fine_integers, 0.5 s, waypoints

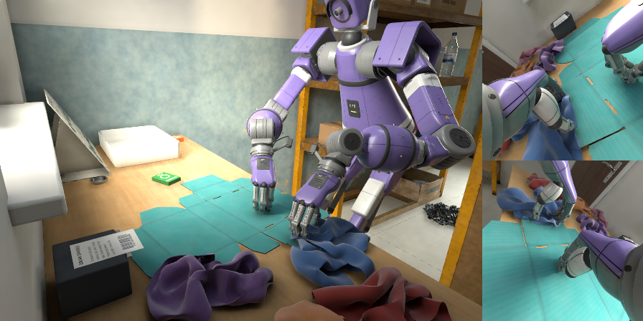R 560 145 756, 2 3 -100, 58 82 3, 0, tips 13 47 122, 21 48 124, 4 49 124, -13 51 122. L 553 287 765, 1 -1 -100, -99 -16 0, 56, tips 15 -8 125, 21 -79 125, 4 -79 125, -12 -79 122. Base. Camera 1047 738 1155, -53 -78 -33, -83 55 2
56045,14474,75614,9500,29859,486,0,1283,4661,12236,2098,4813,12436,436,4897,12419,-1253,5076,12180,55330,28690,76455,23881,-20367,159,5586,1475,-827,12469,2108,-7889,12529,403,-7936,12460,-1249,-7866,12160,0,0,0

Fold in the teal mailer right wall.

55895,14056,73710,9551,29904,134,0,1889,7165,10906,1931,3289,11668,489,4166,12055,-1253,5070,12181,55421,28856,75921,23877,-20344,101,0,1750,-4669,11685,2046,-5515,12127,406,-6089,12268,-1246,-6528,12163,-1,0,0
